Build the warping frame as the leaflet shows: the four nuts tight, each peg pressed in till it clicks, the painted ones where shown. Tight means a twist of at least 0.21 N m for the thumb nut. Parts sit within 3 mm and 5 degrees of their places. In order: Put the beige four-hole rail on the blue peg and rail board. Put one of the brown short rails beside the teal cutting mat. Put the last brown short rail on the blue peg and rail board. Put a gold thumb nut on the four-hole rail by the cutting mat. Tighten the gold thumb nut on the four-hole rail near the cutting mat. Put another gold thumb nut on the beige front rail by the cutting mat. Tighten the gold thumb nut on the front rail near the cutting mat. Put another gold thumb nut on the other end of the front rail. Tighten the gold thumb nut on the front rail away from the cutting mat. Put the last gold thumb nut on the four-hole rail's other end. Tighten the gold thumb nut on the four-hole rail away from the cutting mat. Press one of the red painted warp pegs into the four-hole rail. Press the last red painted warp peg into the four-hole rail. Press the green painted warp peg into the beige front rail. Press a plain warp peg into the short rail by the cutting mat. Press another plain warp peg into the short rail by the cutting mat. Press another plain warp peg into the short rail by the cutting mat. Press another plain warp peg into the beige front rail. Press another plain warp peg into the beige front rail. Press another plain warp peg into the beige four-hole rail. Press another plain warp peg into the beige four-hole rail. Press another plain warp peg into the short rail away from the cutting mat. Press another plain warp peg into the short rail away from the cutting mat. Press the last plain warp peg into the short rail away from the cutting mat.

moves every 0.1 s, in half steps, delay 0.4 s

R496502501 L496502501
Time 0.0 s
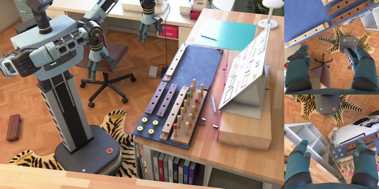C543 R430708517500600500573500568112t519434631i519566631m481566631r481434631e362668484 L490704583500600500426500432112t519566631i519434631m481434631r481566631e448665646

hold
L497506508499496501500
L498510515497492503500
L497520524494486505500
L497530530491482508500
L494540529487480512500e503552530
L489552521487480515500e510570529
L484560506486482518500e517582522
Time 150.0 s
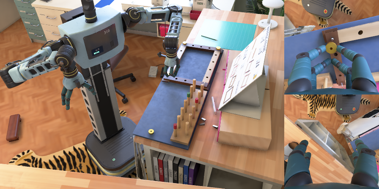C543 R409708473500600500578500562112t519434631i519566631m481566631r481434631e340685488 L517765572500600500556500583022t518518631i519480631m481492627r481506627e525711648

hold
L496502501
hold
hold
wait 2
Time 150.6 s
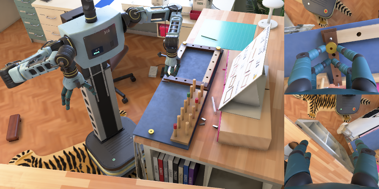C543 R409708473500600500578500562112t519434631i519566631m481566631r481434631e340685488 L517765573500600501553499585022t518518631i519480631m481492627r481506627e525710649

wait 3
L497502503499496501500
L494504505499492501500i500518493
L491504508499488501500
L488506511500484500500
L488506511500484500500
L488506511500484500500
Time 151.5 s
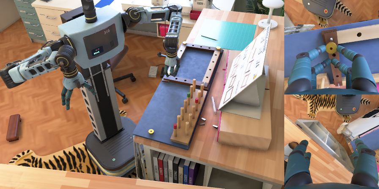C543 R409708473500600500578500562112t519434631i519566631m481566631r481434631e340685488 L517765573500600501553499585022t518518631i519480631m481492627r481506627e525710649

L490508509499488501500
L493510507
L496512504
L497514503
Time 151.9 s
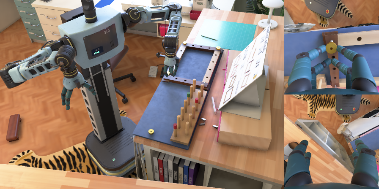C543 R409708473500600500578500562112t519434631i519566631m481566631r481434631e340685488 L515766574500600500546500589022t518518631i519480631m481492627r481506627e524709650

L499516501
L499518501
L499516501
hold
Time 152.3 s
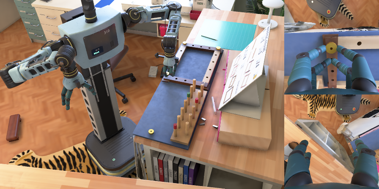C543 R409708473500600500578500562112t519434631i519566631m481566631r481434631e340685488 L514767575499600500542501591022t518518631i519480631m481492627r481506627e524709651

hold
hold
L495504494500550500500t500489496i500519492m500505498r500496497
L489504488500600500500t500488496i500520492m500506497r500494497
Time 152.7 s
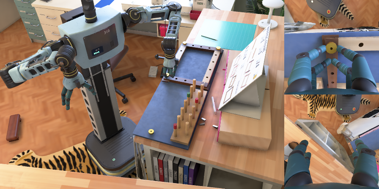C543 R409708473500600500578500562112t519434631i519566631m481566631r481434631e340685488 L514769575499600500542501591022t518518631i519480631m481492627r481506627e524709651

L482504484499638499500
L479502486499652499500
L475502490499658499500
L472504496500660500500
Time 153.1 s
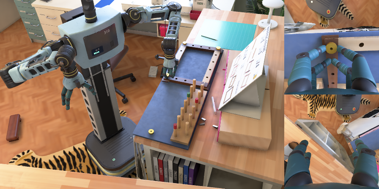C543 R409708473500600500578500562112t519434631i519566631m481566631r481434631e340685488 L514770575499600500547501588022t518518631i519480631m481493627r481506627e524710651

L472504502500660500500e505496490
L474504507500660500500
L477504513500660500500
L479504519500660500500
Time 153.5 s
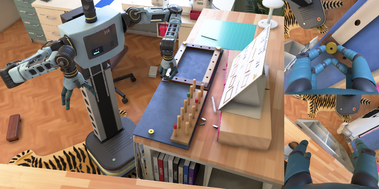C543 R409708473500600500578500562112t519434631i519566631m481566631r481434631e340685488 L511770572499600500596501529021t518518631i519480631m481493627r481505627e525713648

L482504522500662500500
L488504525500662500500
L495504527500662500500
L500504527500660500500
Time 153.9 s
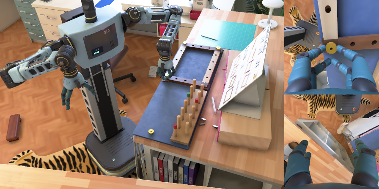C543 R409708473500600500578500562112t519434631i519566631m481566631r481434631e340685488 L507770573500600501583501444021t518518631i519480631m481493627r481505627e525713647

L506504527500660500500
L512502525501660501500
L516502521501660501500
L520504517500662500500
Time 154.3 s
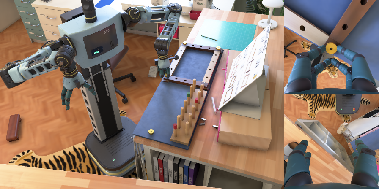C543 R409708473500600500578500562112t519434631i519566631m481566631r481434631e340685488 L505770576501600501507501400021t518518631i519480631m481493627r481505627e524710649

L524504511500662500500
L525504507500662500500
L525504501500660500500
L526504496500660500500
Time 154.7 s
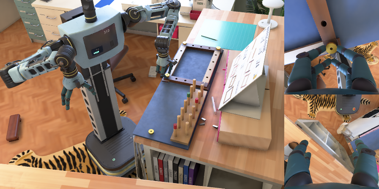C543 R409708473500600500578500562112t519434631i519566631m481566631r481434631e340685488 L506770580501600500427501431021t518518631i519480631m481493627r481505627e523706654

L523504490500660500500
L521504484500662500500
L517504480500662500500
L510504478499654499500t500491497i500516494m500504498r500496498
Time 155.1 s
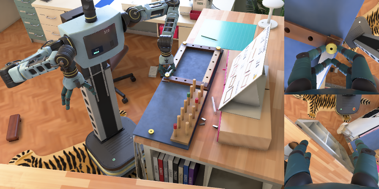C543 R409708473500600500578500562112t519434631i519566631m481566631r481434631e340685488 L509770582500600500400500503021t518518631i519480631m481493627r481505627e522703656

L505502482499614499500t500497499i500505498m500501499r500499499
L500502492499558499500t500501500i500499500m500499500r500501500
L498502504500480500500t500503500i500497500m500497500r500503500
L495500515500414500500t500505500i500495500m500495500r500505500
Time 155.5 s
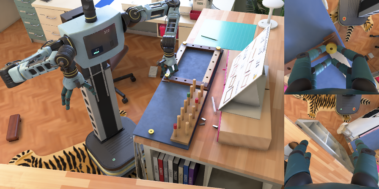C543 R409708473500600500578500562112t519434631i519566631m481566631r481434631e340685488 L514770580499600500449500586021t518518631i519481631m481493627r481505627e523705655

L489500521500368500500t500506500i500494500m500489502r500512502
L485500522500348500500t500503500i500497500m500488503r500513503
L479502519500342500500i500500501m500489503r500512503
L477502516500340500500i500501500m500493502
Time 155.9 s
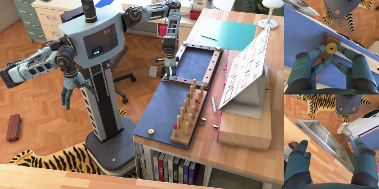C543 R409708473500600500578500562112t519434631i519566631m481566631r481434631e340685488 L514770578499600499489501599026t519520631i519479631m481492627r481507627e523706653

L474502510500340500500m500496502r500505502
L473502503500340500500
L473502497500340500500
L475502493500340500500m500499500
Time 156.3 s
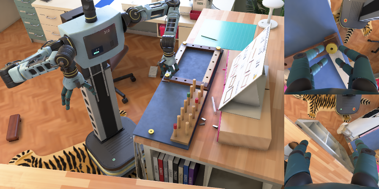C543 R409708473500600500578500562112t519434631i519566631m481566631r481434631e340685488 L513769580500600499431501572035t519525631i519474631m481482629r481518629e522704656

L477502486500338500500e511514479
L480502483500338500500
L484502479500338500500
L490502477500340500500
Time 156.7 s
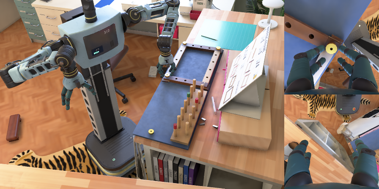C543 R409708473500600500578500562112t519434631i519566631m481566631r481434631e340685488 L508770581501600500402501481033t519525631i519475631m481476631r481524631e522704656

L497502476500340500500
L503502476500340500500
L507504478500340500500
L512502478500338500500
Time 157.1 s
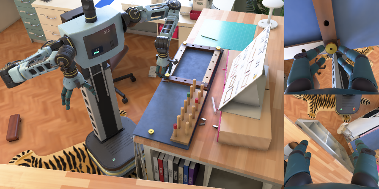C543 R409708473500600500578500562112t519434631i519566631m481566631r481434631e340685488 L505769579501600500454501411033t519525631i519475631m481476631r481524631e524707652

L518502484500338500500
L520502487499340499500
L523502493499340499500e503492497
L526502498500340500500
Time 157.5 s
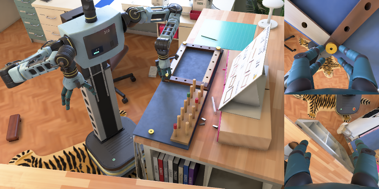C543 R409708473500600500578500562112t519434631i519566631m481566631r481434631e340685488 L505769575500600501540501408033t519525631i519475631m481475631r481524631e525711648

L525502504500338500500
L524502511500340500500t500495500i500504500m500504500r500495500
L520502517500340500500
L518502519500348500500t500495500i500504500m500504500r500495500
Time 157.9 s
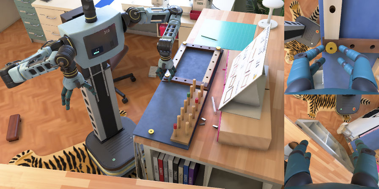C543 R409708473500600500578500562112t519434631i519566631m481566631r481434631e340685488 L508770572500600501597501474033t519525631i519475631m481475631r481524631e525713647

L511502515500388500500t500496500i500504500m500504500r500496500
L505502509500436500500t500498499i500504499m500503499r500496499
Lt500493498i500511497m500510497r500490496
Lt500489496i500518494m500516494r500484493
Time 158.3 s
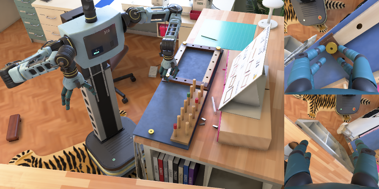C543 R409708473500600500578500562112t519434631i519566631m481566631r481434631e340685488 L513770573499600500581500559028t519521631i519478631m481478631r481521631e525711649

Lt500488495i500518493m500515494r500484493
Lt500486495i500520492m500512495r500488495
L499502501500508500500i500520492r500492497
L495502494500550500500t500485495i500522491m500509497r500492497
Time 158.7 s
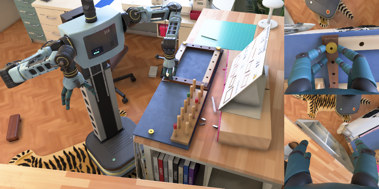C543 R409708473500600500578500562112t519434631i519566631m481566631r481434631e340685488 L514770575499600500545500589024t518520631i519479631m481481630r481517631e524710651

L489502488500598500500t500486495m500508497
L484502485500634500500t500487495i500520492m500507497r500494497
L478502488499650499500t500488496i500518493m500505498r500495498
L475502490499656499500t500489497i500517494m500503499r500497499
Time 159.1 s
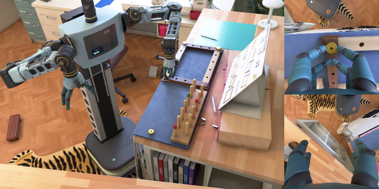C543 R409708473500600500578500562112t519434631i519566631m481566631r481434631e340685488 L514770575499600500544500590021t518518630i519481631m481493626r481505626e524710651

L473502497500660500500t500490497i500515495m500502499r500498499
L473502503500660500500t500491497m500502499r500498499
L474502507500660500500t500492498i500513496m500500499r500500499
L477502513500660500500t500493498i500511496m500499500r500501500
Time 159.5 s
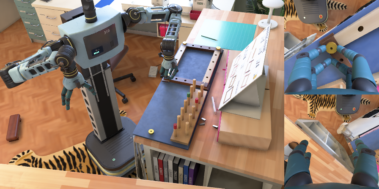C543 R409708473500600500578500562112t519434631i519566631m481566631r481434631e340685488 L513770573499600500582501557021t518518630i519481631m481493627r481505627e525712648

L479502519500660500500i500511497m500498501r500502501
L483502523500660500500
L489502526500660500500
L495502527500662500500
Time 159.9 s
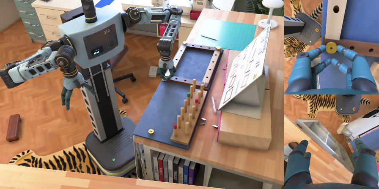C543 R409708473500600500578500562112t519434631i519566631m481566631r481434631e340685488 L508770572500600501592501462022t519518631i519480631m481492627r481506627e525713647

L500502527500662500500
L506502527500660500500
L512504525500660500500t500495499i500510497m500499501r500501501
L516502521500660500500i500509497m500498501r500502501
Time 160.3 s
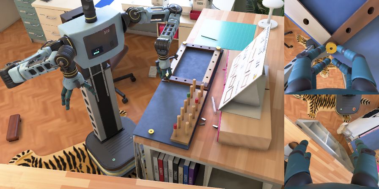C543 R409708473500600500578500562112t519434631i519566631m481566631r481434631e340685488 L505770575500600501529501404023t519518631i519480631m481490628r481508628e525711649

L520502517500660500500r500502501
L524502511500660500500t500496499i500507498m500497501r500503501
L525504507500660500500t500497499i500506498m500496501r500504501
L525504501500660500500i500505499m500496501r500504501
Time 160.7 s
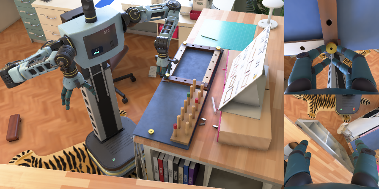C543 R409708473500600500578500562112t519434631i519566631m481566631r481434631e340685488 L505770579501600500443501418023t518518631i519480631m481490628r481508628e523707653

L526502496500660500500
L523502490500662500500t500494498i500509497m500502499r500498499
L519502485500662500500t500491497i500514495m500508497r500492497
L515502481500662500500t500489496i500516494m500510496r500490496
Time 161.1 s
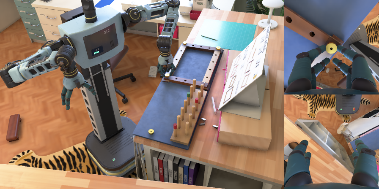C543 R409708473500600500578500562112t519434631i519566631m481566631r481434631e340685488 L509770582500600500400500492023t518519631i519480631m481487630r481511629e522704656

L510502478500652500500t500492498i500512496m500506498r500494498e511510479
L504502483499612499500t500498500i500504499m500498501r500502501
L500502492499558499500t500502500i500499500m500493502r500507502
L497502506499480499500t500503500i500496500m500491502r500509502
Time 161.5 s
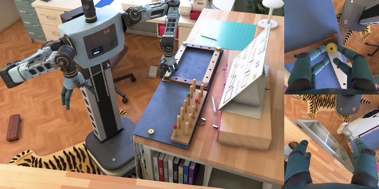C543 R409708473500600500578500562112t519434631i519566631m481566631r481434631e340685488 L513770580500600500432500573023t519519631i519480631m481488629r481510629e522704655

L494502517500414500500t500505500i500495500m500491501r500509501
L490502522500370500500
L485502522500350500500t500502500i500498500m500494501r500508501
L479502519500342500500m500494501r500507502
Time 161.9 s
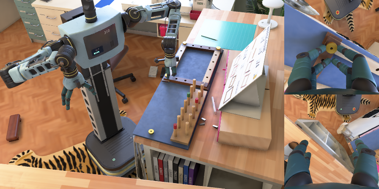C543 R409708473500600500578500562112t519434631i519566631m481566631r481434631e340685488 L514770577500600500492500600024t519520631i519480631m481490628r481508628e523706653

L478502515500340500500r500506502
L476502509500340500500r500504501
L474502504500340500500m500498501
L472502499500340500500r500502500
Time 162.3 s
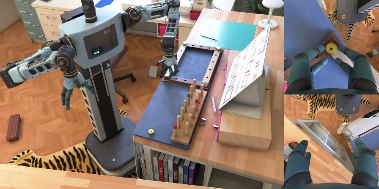C543 R409708473500600500578500562112t519434631i519566631m481566631r481434631e340685488 L513770580500600499440501580033t519524631i519475631m481481630r481517629e523704655

L475502493500338500500
L477504486500338500500
L480504483500338500500
L484502479500340500500
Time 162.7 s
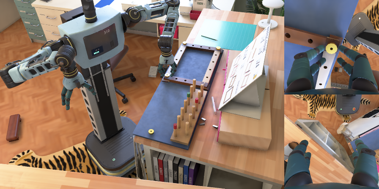C543 R409708473500600500578500562112t519434631i519566631m481566631r481434631e340685488 L510770582501600500400501503033t519524631i519475631m481477631r481523631e522704656

L490502477499340499500e511516474
L497502476499340499500
L503502476500338500500
L508502476500338500500
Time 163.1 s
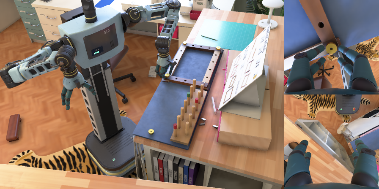C543 R409708473500600500578500562112t519434631i519566631m481566631r481434631e340685488 L506770580500600501435501424033t519524631i519475631m481476631r481524631e523707653

L512502478500340500500
L516502482500340500500
L519502488500340500500
L523502493500340500500
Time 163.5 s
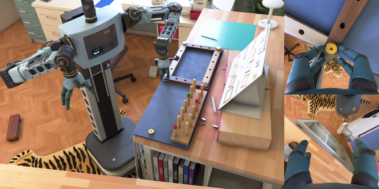C543 R409708473500600500578500562112t519434631i519566631m481566631r481434631e340685488 L505770576500600501519501402033t519524631i519475631m481476631r481524631e525710649

L524502500500340500500
L525502504500338500500
L524502511500338500500t500495500i500505500m500505500r500495500
L522502515500340500500
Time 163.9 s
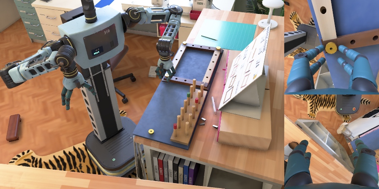C543 R409708473500600500578500562112t519434631i519566631m481566631r481434631e340685488 L508770573499600501588501453033t519524631i519475631m481476631r481524631e525713647

L518502519500348500500t500495500i500505500m500505500
L511502515500390500500t500499500i500502500m500502500r500499500
L505502509500436500500t500493498i500511497m500510497r500490497
L501502504t500487495i500521492m500519492r500481493
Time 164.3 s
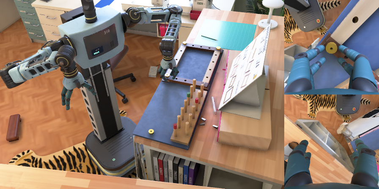C543 R409708473500600500578500562112t519434631i519566631m481566631r481434631e340685488 L512770573499600500592501540031t519523631i519476631m481476631r481524631e525712648

Lt500483493i500526489m500523489r500477490
Li500524489m500516492r500484492
Lt500484494i500524490m500509496r500491496
L497502500500508500500t500486496i500521492m500506498r500494498
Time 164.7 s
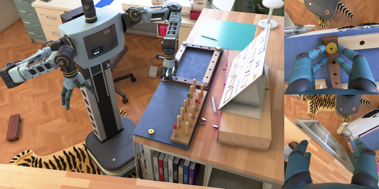C543 R409708473500600500578500562112t519434631i519566631m481566631r481434631e340685488 L514770575499600500547501588024t519520631i519479631m481482631r481519631e524710651

L495502494500550500500t500487495i500520492m500505498r500495498
L489502488500598500500t500488496i500519493m500504498r500496498
L484502485499634499500t500490497i500516495m500502500r500498500
L479502486499650499500t500491498i500513496m500500501r500500501e507506478
